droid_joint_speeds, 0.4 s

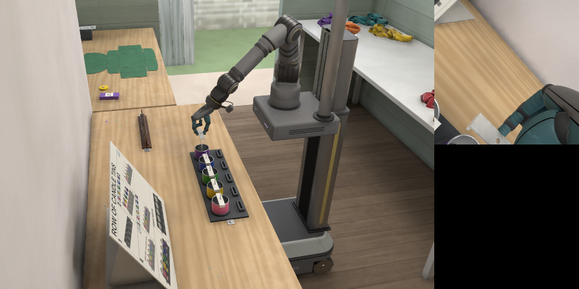R joints -71 27 -42 108 -8 21 44, 484 235 122, 0 0 -100, 100 0 0, 6, tips 13 26 104, 13 52 105, 5 38 53. Torso joints 588. Base. Camera 746 1657 971, -19 -83 -53, -98 22 1

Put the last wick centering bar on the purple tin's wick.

[0.03, 0.12, 0.04, 0.06, 0.03, -0.16, 0.04, 1.00, 0.000, 0.000, 0.000, 0.000, 0.000, 0.000, 0.000, 0.000, 0.000, 0.000, 0.000, 0.000, 0.000]
